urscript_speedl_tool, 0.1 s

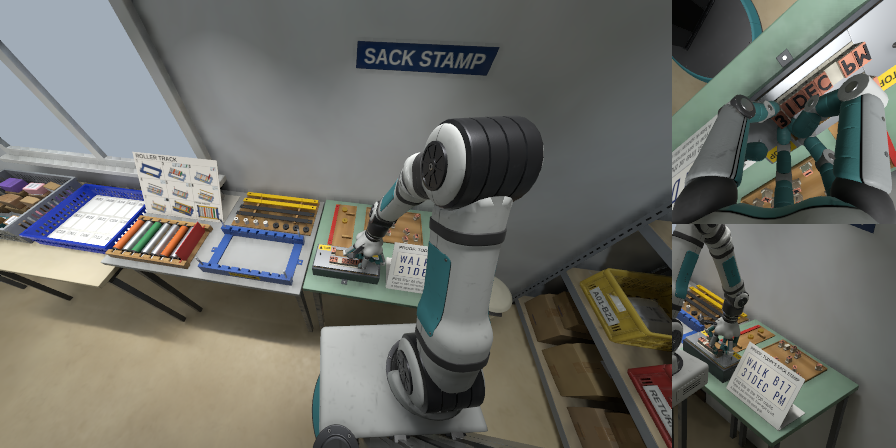R 98 753 427, -18 98 -6, 17 9 98, 16, tips 0 -23 147, 26 -9 109, 7 10 147, -8 10 147, -26 -8 108. Base. Camera 851, 0 78 62, 100 0 0

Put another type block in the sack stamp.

speedl(in_tool([-0.005, -0.017, 0.009, -0.30, 0.05, -0.06]), a=5)
rq_move(253)
set_thumb([0.000, 0.000, 0.000])
set_index([0.000, 0.000, 0.000])
set_middle([0.000, 0.000, 0.000])
set_ring([0.000, 0.000, 0.000])
set_little([0.000, 0.000, 0.000])
set_base([0.000, 0.000, 0.00])
